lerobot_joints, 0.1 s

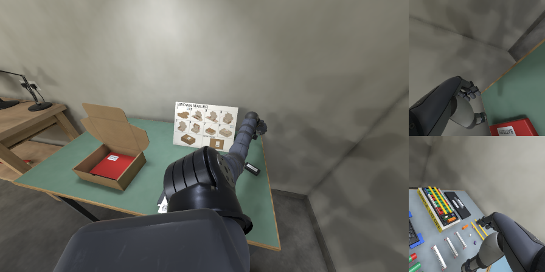R joints 88 104 -107 137 44 -38 45, 400 -360 1023, 17 3 -98, 98 13 18, 94, tips 16 -8 124, 21 100 126, 4 102 125, -12 103 122, -28 102 104. L joints 31 34 48 58 17 -61 -76, 491 764 926, 1 53 -85, -100 8 4, 41, tips 15 -19 125, 22 -74 127, 4 -76 127, -14 -76 124, -28 -90 109. Torso joints 773. Base. Head 83 39. Camera 59 86 1495, 9 77 -63, 99 -12 0
{"right_j1.pos": 88.4, "right_j2.pos": 104.3, "right_j3.pos": -106.8, "right_j4.pos": 137.3, "right_j5.pos": 44.5, "right_j6.pos": -37.9, "right_j7.pos": 45.4, "right_grip.pos": 98, "right_thumb_x.pos": 15.6, "right_thumb_y.pos": -8.1, "right_thumb_z.pos": 123.8, "right_index_x.pos": 21.0, "right_index_y.pos": 100.3, "right_index_z.pos": 126.0, "right_middle_x.pos": 3.8, "right_middle_y.pos": 102.1, "right_middle_z.pos": 124.8, "right_ring_x.pos": -12.5, "right_ring_y.pos": 102.5, "right_ring_z.pos": 121.5, "right_little_x.pos": -27.7, "right_little_y.pos": 101.7, "right_little_z.pos": 103.7, "left_j1.pos": 31.3, "left_j2.pos": 34.5, "left_j3.pos": 47.7, "left_j4.pos": 57.6, "left_j5.pos": 16.9, "left_j6.pos": -61.4, "left_j7.pos": -76.4, "left_grip.pos": 43, "left_thumb_x.pos": 14.8, "left_thumb_y.pos": -19.1, "left_thumb_z.pos": 125.2, "left_index_x.pos": 22.4, "left_index_y.pos": -74.5, "left_index_z.pos": 127.2, "left_middle_x.pos": 3.7, "left_middle_y.pos": -75.9, "left_middle_z.pos": 127.0, "left_ring_x.pos": -13.7, "left_ring_y.pos": -76.2, "left_ring_z.pos": 123.5, "left_little_x.pos": -28.0, "left_little_y.pos": -90.4, "left_little_z.pos": 108.8, "t1.pos": 772.5, "forward.pos": 0.0, "left.pos": 0.0, "turn_left.pos": 0.0, "pan.pos": 83.2, "tilt.pos": 39.4}

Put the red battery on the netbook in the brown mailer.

{"right_j1.pos": 88.4, "right_j2.pos": 104.3, "right_j3.pos": -106.9, "right_j4.pos": 137.4, "right_j5.pos": 44.4, "right_j6.pos": -37.9, "right_j7.pos": 45.5, "right_grip.pos": 98, "right_thumb_x.pos": 15.3, "right_thumb_y.pos": -8.7, "right_thumb_z.pos": 123.8, "right_index_x.pos": 21.0, "right_index_y.pos": 101.2, "right_index_z.pos": 126.2, "right_middle_x.pos": 3.7, "right_middle_y.pos": 102.1, "right_middle_z.pos": 124.9, "right_ring_x.pos": -12.5, "right_ring_y.pos": 102.7, "right_ring_z.pos": 121.5, "right_little_x.pos": -28.3, "right_little_y.pos": 102.0, "right_little_z.pos": 103.6, "left_j1.pos": 28.6, "left_j2.pos": 36.1, "left_j3.pos": 51.3, "left_j4.pos": 55.1, "left_j5.pos": 16.0, "left_j6.pos": -57.4, "left_j7.pos": -73.9, "left_grip.pos": 68, "left_thumb_x.pos": 14.8, "left_thumb_y.pos": -5.8, "left_thumb_z.pos": 124.5, "left_index_x.pos": 21.3, "left_index_y.pos": -87.1, "left_index_z.pos": 125.8, "left_middle_x.pos": 4.2, "left_middle_y.pos": -86.3, "left_middle_z.pos": 125.4, "left_ring_x.pos": -13.6, "left_ring_y.pos": -86.2, "left_ring_z.pos": 121.8, "left_little_x.pos": -27.4, "left_little_y.pos": -90.3, "left_little_z.pos": 109.0, "t1.pos": 772.5, "forward.pos": 0.1, "left.pos": 0.0, "turn_left.pos": 0.0, "pan.pos": 83.1, "tilt.pos": 39.4}
